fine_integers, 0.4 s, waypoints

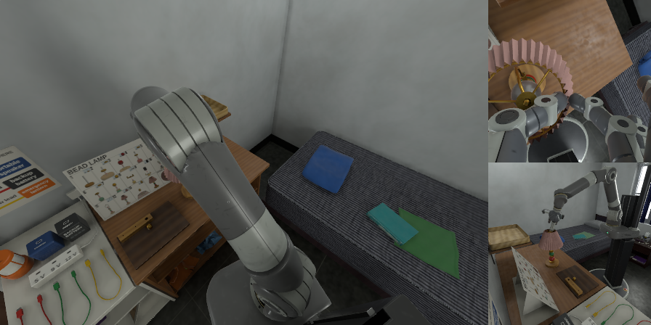R 682 80 1083, 23 -36 -90, -21 -93 32, 0, tips 0 -15 175, 30 95 176, 0 9 178, -30 94 177. Base. Camera 12 123 1649, 62 -29 -73, -43 -90 0
68238,8003,108263,27566,-2358,3744,11,0,-1484,17517,3034,9482,17597,0,858,17789,-3034,9445,17663,0,0,0

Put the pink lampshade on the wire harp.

68235,8006,108296,27576,-2361,3750,531,0,-1784,17417,3034,9489,17590,0,1058,17689,-3034,9438,17668,-9,0,3
